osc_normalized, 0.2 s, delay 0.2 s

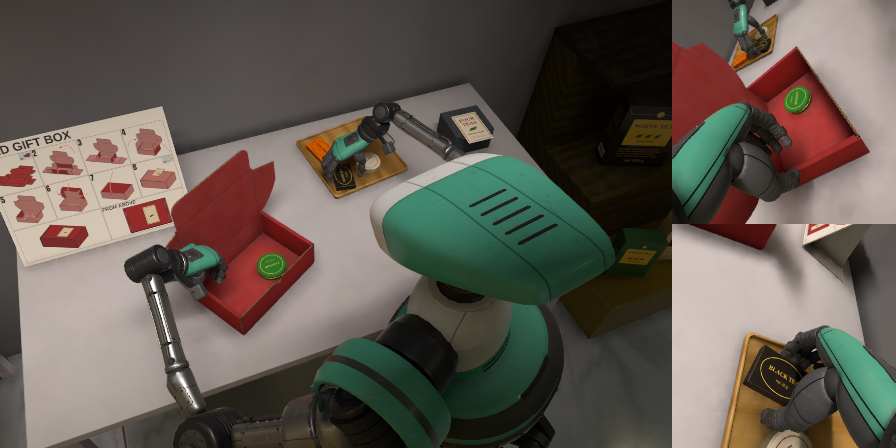R 554 -393 23, 0 0 -100, 65 76 0, 67, tips 15 6 125, 21 88 126, 4 88 125, -12 89 122, -28 90 109. L 525 122 123, 1 0 -100, -6 100 0, 28, tips 14 -25 124, 21 -68 125, 4 -69 126, -13 -69 122, -27 -70 109. Base. Camera -86 480 1174, 38 -49 -78, -78 -62 1

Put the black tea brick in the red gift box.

[0.000, 0.000, 0.000, 0.000, 0.000, 0.000, -0.30, -0.001, 0.021, 0.000, 0.000, -0.013, 0.000, 0.000, -0.029, 0.000, 0.000, -0.018, 0.000, 0.001, -0.026, -0.002, 0.000, 0.000, 0.000, 0.000, 0.000, 0.000, 0.42, 0.000, 0.000, 0.000, 0.000, 0.000, 0.000, 0.000, 0.000, 0.000, 0.000, 0.000, 0.000, 0.000, 0.000, 0.000, 0.000, 0.000, 0.000]
